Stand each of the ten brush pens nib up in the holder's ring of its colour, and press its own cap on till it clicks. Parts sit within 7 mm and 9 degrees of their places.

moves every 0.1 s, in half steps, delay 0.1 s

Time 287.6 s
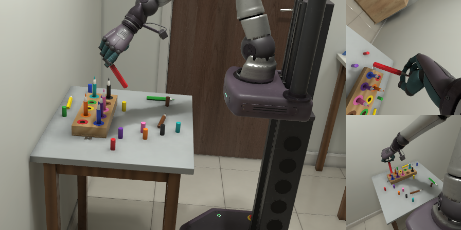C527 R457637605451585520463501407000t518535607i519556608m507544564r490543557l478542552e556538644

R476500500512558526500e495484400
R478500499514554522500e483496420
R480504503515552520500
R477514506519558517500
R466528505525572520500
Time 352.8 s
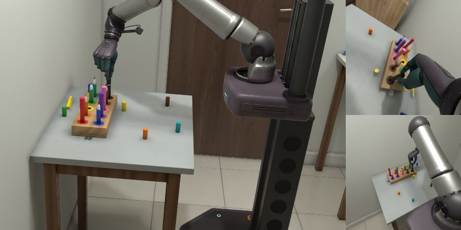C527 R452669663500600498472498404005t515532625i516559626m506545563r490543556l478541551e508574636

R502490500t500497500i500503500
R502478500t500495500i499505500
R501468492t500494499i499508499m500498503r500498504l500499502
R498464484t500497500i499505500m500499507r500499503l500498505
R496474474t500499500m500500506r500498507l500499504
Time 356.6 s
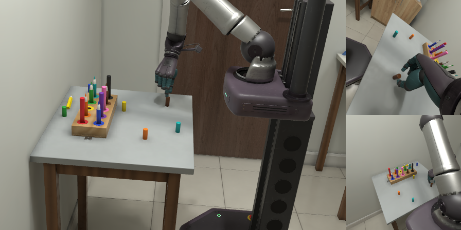C527 R511687676501600501472501404016t515525625i515569626m507543574r490540566l479539560e515568647

hold
hold
hold
hold
hold
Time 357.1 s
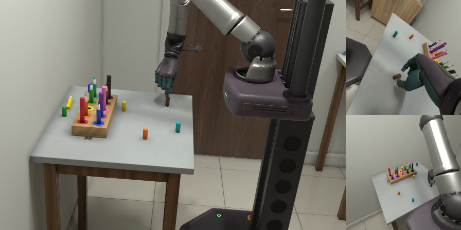C527 R511687676501600501472501404016t515525625i515569626m507543574r490540566l479539560e515568647

hold
hold
R500514498500500502500
R500528498498500502500t500507500i500494500
R500538498
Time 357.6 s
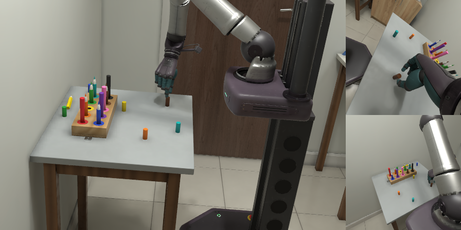C527 R511688676500600501472501404016t515525625i515569626m507543574r490540566l479539560e515568647

R500536500t500507500i500494500
R502524500t500506500i500493500
R502512500t500506500i500494500
Rt500502499i500497499
Rt501506498i501494498m500500499r500500499l500500499
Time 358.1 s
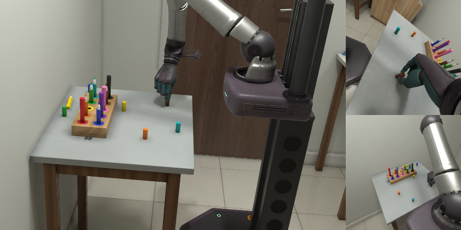C527 R511694676500600500472500404004t515533625i515561626m507543574r490540566l479539560e513573650

Rt501510496i502490496m500500497r500500497l500500497
Rl501500497
R502494498t501510497m500500497r500500497
R500482498m500500497r500500497l501501497
R487458492m500500497r500500497
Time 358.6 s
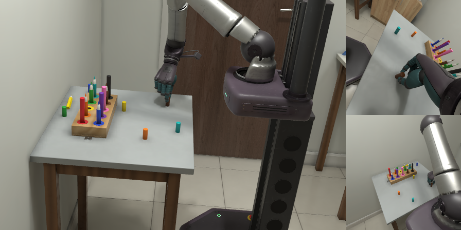C527 R511693676500600500472500404003t515533624i516560625m507543571r490540563l480539557e512573650

R469434485
R437412471m500500497r500500497l500500498
R408398458
R384392445
R371390439m500500497r499501498l500501498
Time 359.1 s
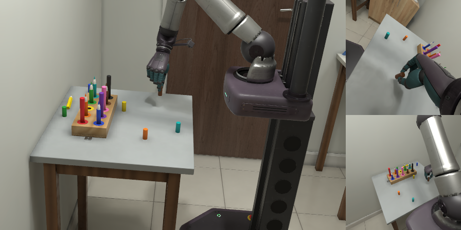C527 R500679671500600500472500404003t515533624i516560625m507543567r491540559l479540553e516564642

R367396438
R365406436
R365430436m500501498r500501499l500501499
R365452438
R371476441
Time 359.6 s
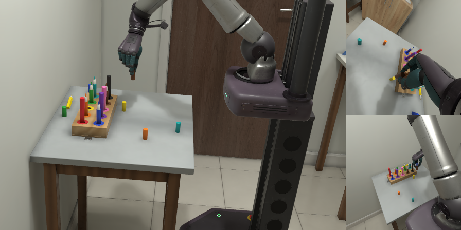C527 R470660657500600500472501404004t515533624i516560625m507544563r490541557l478541551e519559628

R382490445t502510497r500502499
R410502457
R441508471
R469512485
R489512494
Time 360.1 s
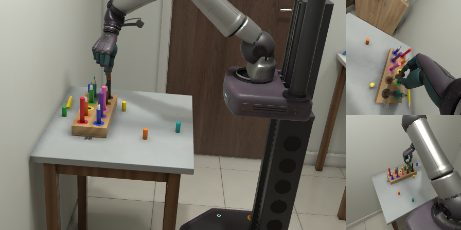C527 R452659649501600500472500404004t516534624i516560625m507545563r490543556l478541551e513565625

R498510498
hold
hold
hold
hold
R503512504498500502500
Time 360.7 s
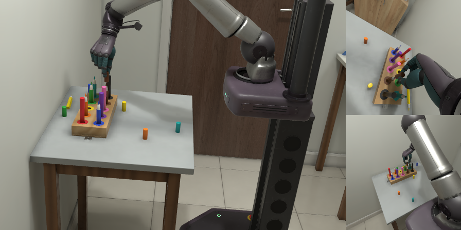C527 R452661649500600500472500404004t516534624i516560625m507545563r490543556l478541551e513566625

R501526506494500503500
R501540506
R501542504
R502538500
R502530500t501507498i501493498
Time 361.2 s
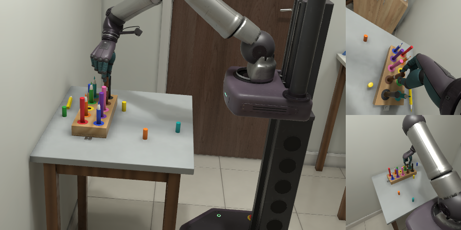C527 R451667650499600498472498404004t516534624i516560625m507545563r490543556l478541551e511569627

Rt500502499i500498499
R502504502t500499500i500501500
R502488500t500497500i500503500
R502476500t500495500i500505500
R501466492
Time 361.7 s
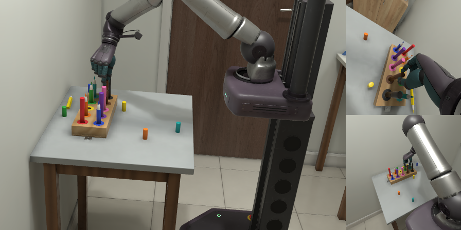C527 R451669649499600498472497404007t515531624i516563625m507545563r490543556l478541551e509571628

R500464484m500499503r500499502l500499501
R496474474m500499506r500499504l500499503
R495488468m499500507l501497504
R496506476m499500506r500499506l501499505
R498516486i499500500m500500505r500500504
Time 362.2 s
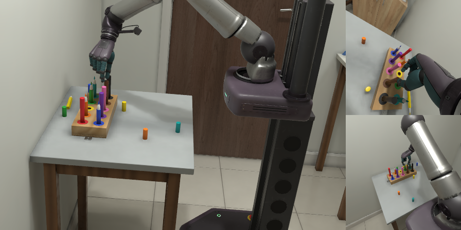C527 R450664645499600498472498404012t515528624i516566625m506544570r490541560l479539555e512567625

R501520496r500500503l500499503
R502520500m500500502r500500502l500500502
Rt499499501m500500502l500500502
Rt499498501r500500502
Rt498498501r500499501
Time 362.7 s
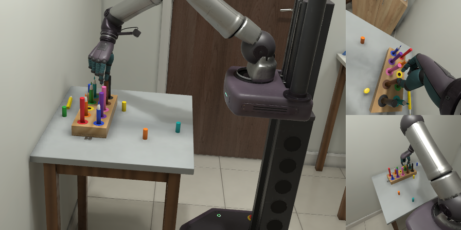C527 R450666645499600498472498404010t516529624i515567625m507543574r490541565l479539559e511568625

Rt498497501r500499501
Rt498496501
Rt498496501
R504512499500500500500
R502500502502500500500t497496501
R502490502t497495501
R503480504
R495462509500506500500
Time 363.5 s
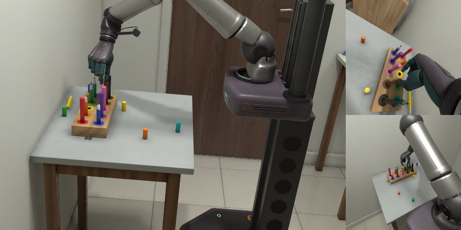C527 R450665645499600500472500404013t514526625i515567625m507543574r490540566l479539559e511568624

R485438519500516500500t501501500
R461438536500532500500t502491500i500511500
R434464559498552500500t502486500i500517500
R413508578498570502500
R398554589498580502500
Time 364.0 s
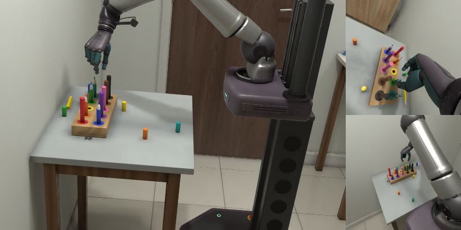C527 R443656651500600500454500411031t515515625i515579626m507543574r490540566l479539559e512568626

R395586593498586502500
R395606593498586502500
R406614585500578502500
R426616568501562504500
R451612546501542504500e472584529
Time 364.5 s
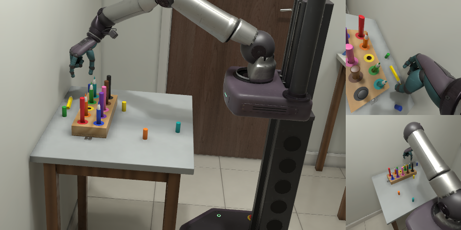C527 R424672667499600499416499446038t515510625i515583625m507543574r490540566l479539559e504582632

R473600524501524504500
R490580512
R498552502
R500530502
hold
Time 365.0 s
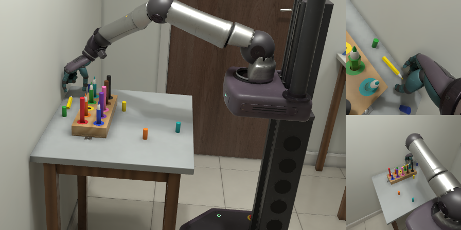C527 R417691673498600500407498462038t515510625i515583625m507543574r490540566l479539559e499595636

hold
hold
hold
hold
hold
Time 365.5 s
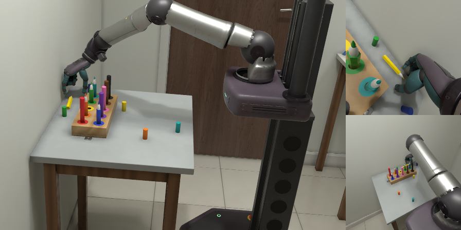C527 R417692673498600500407498462038t515510625i515583625m507543574r490540566l479539559e499596637

hold
hold
R504512497
R503526495500500502500
R503536495
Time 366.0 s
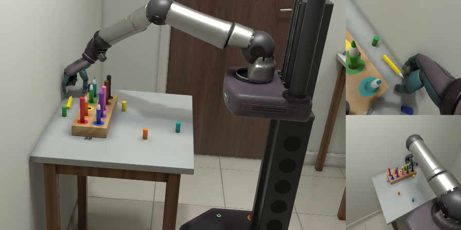C527 R417693673498600500407498462038t515510625i515583625m507543574r490540566l479539559e499597637

R504534497
R506522501
R513512504
R517504505
R519500505
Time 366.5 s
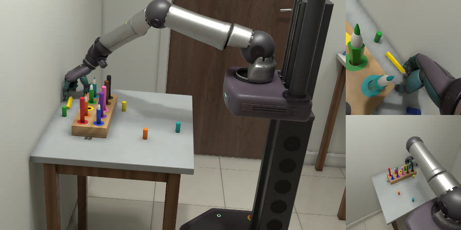C527 R418699673497600500407497462038t515511625i515583625m507543574r490540566l479539559e499599637

R519500505
R519500505t500499499
R513498504
R504494501t500505500i500494500
R500482500t500512500i500488500
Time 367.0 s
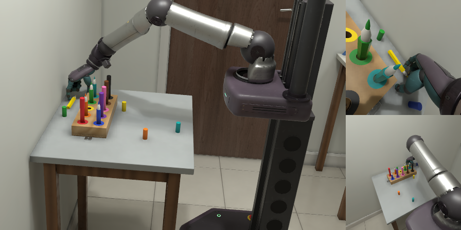C527 R421699674497600500407497462038t515511624i515583625m507543574r490540566l479539559e499597638

R498472500500502500500i500488500
R498468500496512499500t500510500i500488500
R496472503491526495500t500508500i500494500
R494478503487536494500t500502500i500494500
R493484505485540494500t500503500
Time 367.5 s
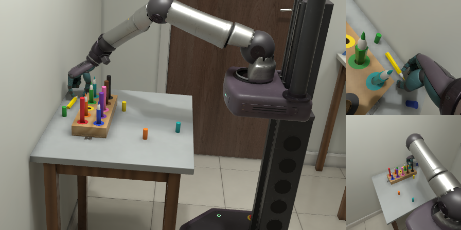C527 R421694674498600498405497467016t515524624i515568626m507543574r490540566l479539559e499594636

R493490505483542495500i500497499
R493494505483544497500t500506499i501493498m500500498r500500499l500500499
R493496505483544497500t500501500i500498500m499500500r500500501l500500501
R493498505484542499500t500505499i500495499m500500499r500500499l500500499
R495498505486538498500t500499500i500504501m500500501r500500501l500500501
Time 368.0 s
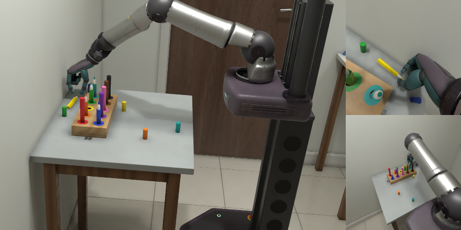C527 R419692675499599486400499500009t515529624i516562625m506543573r490540566l478539559e499593634

R497500507488532500500i500503500
R499500504492522499500
hold
hold
R502498500
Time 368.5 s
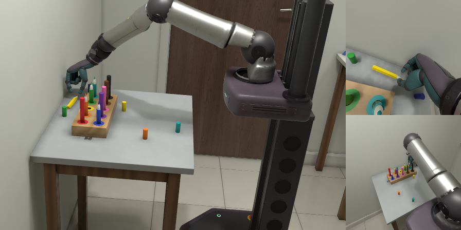C527 R418693675497598480402500517011t515528624i516565625m507543574r490540566l478539560e499593633

hold
hold
R504504497500492500500
R504510497500486502500
R504518497
R502524500t500504500i500497500
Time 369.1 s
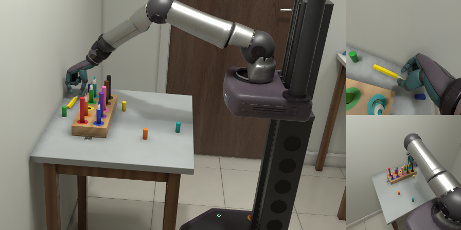C527 R418694675497598480401500513011t515528624i516565625m507543574r490540566l478539560e499594633

R502528500
R502528500
R502520500t500503500i500497500
Rt500503500i500497500
hold
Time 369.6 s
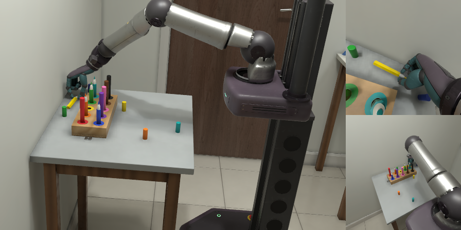C527 R418699675497598480401500511004t515533624i516561625m507543574r490540566l478539560e498598635

Rt499503500i500497500
Rt499503500i500497500
R502498500i500496500
R502492500t500501500i500499500
R502482500t501505498i501495498m500500498r500500498l501500498
R502456500t501509497i501491497m500500497r500500497
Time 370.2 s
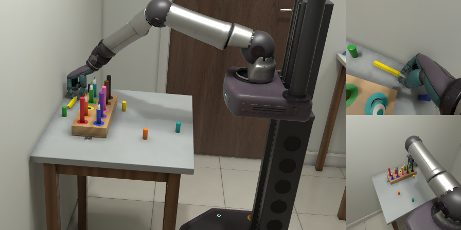C527 R418698675497598479401500511001t515535624i516559626m507543574r490540566l478539560e499597635

R502428500l501501497
R504402497t501509497m500500497r500500497l501500497
R512388496m500500497r500500497
R531382489500498498500i501491497m500500497l500500498
R555380479m500500497r500500497l500500498
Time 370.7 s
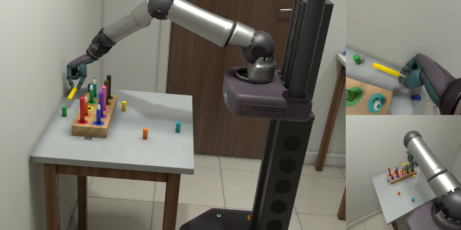C527 R418685675497598480401499511000t515536624i516557625m507544570r491540562l479539556e501589632

R586378466500496500500
R613380458500496500500m500500497r500500497l500501498
R630394451500494500500
R638414448m500500497r499501498l500501498
R639454446498494498500
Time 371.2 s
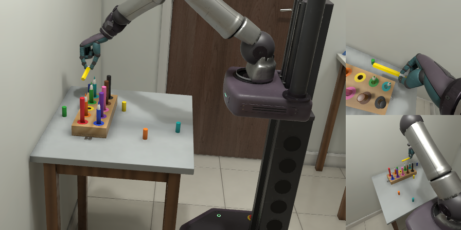C527 R437659667497598480400499509000t515536624i516557625m507544566r491540558l479540553e517561621

R641494446498494498500
R642538448500494498500m500501498r500501499l500501499
R640570448500494498500
R640592448500494498500
R640602448500494498500r500502499
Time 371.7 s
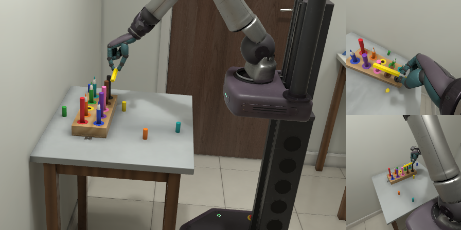C527 R465662657498598479400499506000t515536624i516557625m507545563r490541557l478542551e529550618

R636606450
R626608452500496500500
R600608464500496500500
R571604475e416582507
R541594488
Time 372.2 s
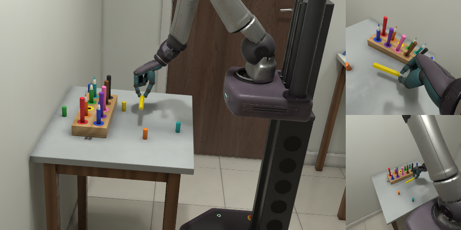C527 R489684647499598479400500503000t515536624i516557625m507545563r490543556l478542551e520558621

R521580495
R510556498
R504534501
R500518500
R500512500
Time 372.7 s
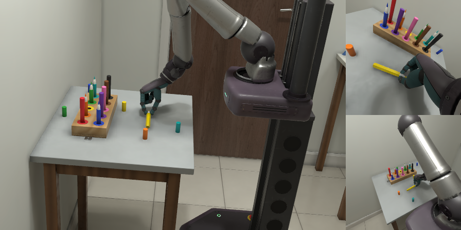C527 R493697646499598479400500502000t515536624i516557625m507545563r490543556l478542551e511569622

R500508500
hold
hold
hold
R502498502500500498500t501506499i501493498
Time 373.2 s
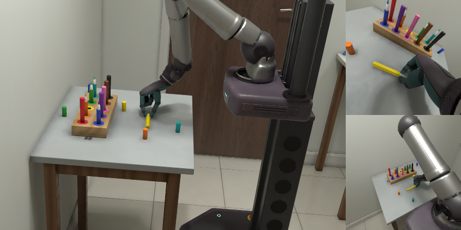C527 R493698646499598479400500502000t515536624i516557625m507545563r490543556l478542551e509571622

Rt500502499i500498499
Rt500499500i500501500
Rt500497500i500503500
R502496502t500495500i499505500
R502494500502496500500t500493500i499507500m500499505r500498504l500498504
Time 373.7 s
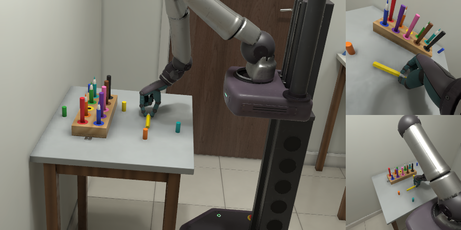C527 R493698646500598479400501502004t515533624i516560625m507545563r490543556l478542551e510570622

R502486500504486499500t500496500i499505500m500499504l500499503
R502476498510472500500m499499508r500498507l501498506
R500468498516450501500t500499500r500500504
R499464496525430504500r500500504l500500503e520476475
R502464498530414510500m500501503l500500502e518480475
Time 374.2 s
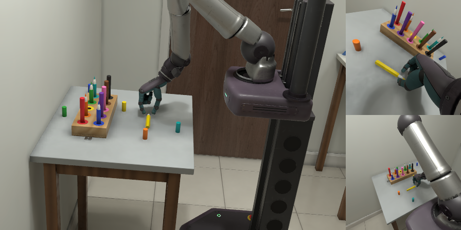C527 R493695646503599485401501484010t515529624i515566625m506543571r490541563l479539557e512567621

R503466495530406513500m500500502r500500502l500500502e514486475
R506474497529402518500m500500502r500500502
R506484497528402522500m500500502
R508492499524400525500r500499501
R508498501521400529500
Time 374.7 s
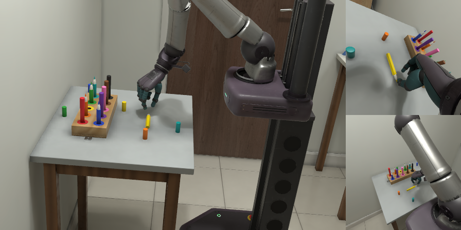C527 R493689646492599508437501423011t515528624i515566625m506543574r490541566l479539559e514565617

R509498503515400532500
R509500503511402533500
R509500503505402534500e478528526
R507502505501402534500
R505502507495400535500
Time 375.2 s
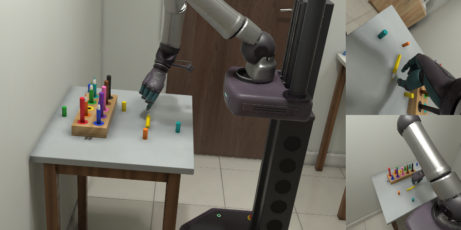C527 R493689646468595503494501400011t515528624i515566625m506543574r490540566l479539559e512568620

R505502509491400536500
R504502512487400534500
R504502512483402531500
R502506510478402528500
R498508510475402524500
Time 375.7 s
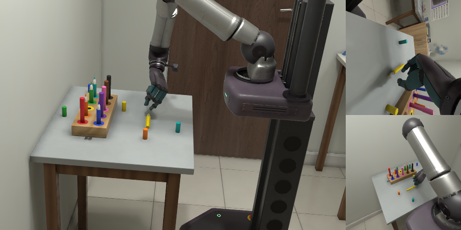C527 R494689646456584468560501420011t515528624i515566625m506543574r490540566l479539559e507575628

R495514509471400521500
R493518509468402517500
R495520509470408513500e472574514
R493518507471418509500
R494514503479438505500
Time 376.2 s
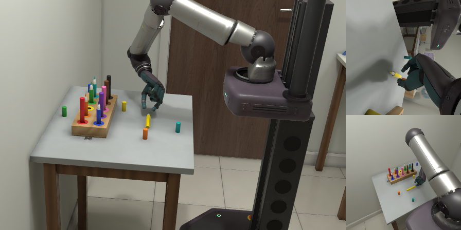C527 R493692647481568429597500475011t515528624i515566625m506543574r490540566l479539559e502587635

R496510501486460502500
hold
R502502500498492500500
hold
hold
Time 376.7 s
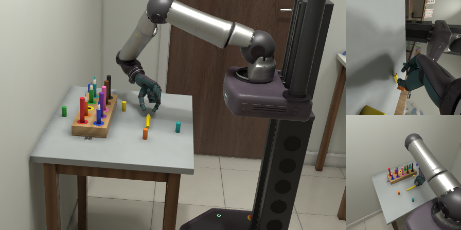C527 R493693647498562421600500498011t515528624i515566625m506543574r490540566l479539559e499595635

hold
R500514502500496500500
R500526502498490500500t500504500i500495500
R500536500
R500534500i501495500
R500524500t500503500i501495500
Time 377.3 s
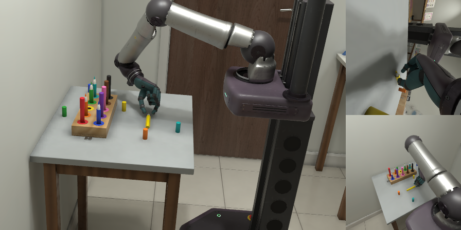C527 R493696647501561421600500502007t515531624i515562626m506543574r490540566l479539559e498598635

Rt500503500i501495500
Ri500495500
Rt500503500i500494500
Rt500501500i500497499
R502498500t501505498i501494497m500500499r500500499l500500499
